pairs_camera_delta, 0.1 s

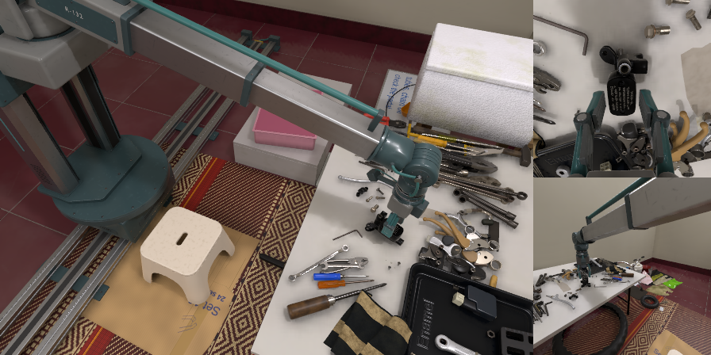R 323 120 932, 1 64 77, 70 -56 45, 43. Camera 850, -1 -64 -77

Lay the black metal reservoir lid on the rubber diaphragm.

position x=-1 y=-13 z=-15 grip=+7
